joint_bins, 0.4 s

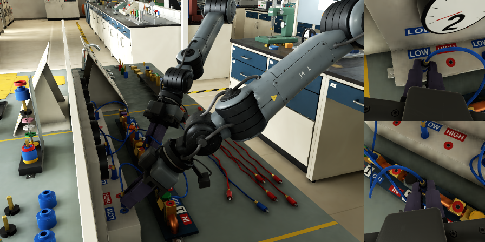R joints -6 6 -45 75 4 -21 2, 363 55 86, 54 45 -71, 65 -76 0, 10. L joints -10 13 -1 74 -21 -16 4, 458 267 86, 67 -24 -71, -34 -94 0, 11. Torso joints 737. Base. Camera 535 837 493, -29 -87 -39, -95 32 0

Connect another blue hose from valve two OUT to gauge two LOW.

129 126 128 120 127 132 129 1 130 127 126 120 130 131 126 1 128 128 128 128
